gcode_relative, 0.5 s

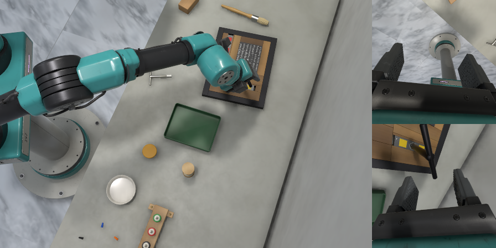R 898 -116 951, 50 13 -85, 83 20 52, 61. L 683 311 1093, 0 0 -100, 0 -100 0, 94. Camera 702 -561 1952, 0 31 -95, 99 -11 -3

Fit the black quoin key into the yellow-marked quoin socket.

T1 G91 G1 X-29.0 Y-7.4 Z69.7 A0.0 B0.1 C-0.1 S94.0
